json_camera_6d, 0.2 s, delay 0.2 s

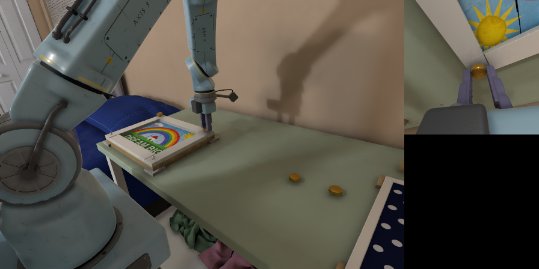R 19 -25 725, 10 90 42, -48 -33 82, 23. Base. Camera 341, -10 -90 -42
{"arm": {"position": [0.019, -0.025, 0.725], "rotation": [-0.874, 0.279, -0.398, -0.477, -0.328, 0.816], "gripper": 0.023}, "base": [0.000, 0.000, 0.000]}

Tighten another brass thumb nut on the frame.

{"arm": {"position": [0.010, -0.024, 0.725], "rotation": [-0.932, -0.071, 0.356, 0.352, -0.425, 0.834], "gripper": 0.019}, "base": [0.000, 0.000, 0.000]}
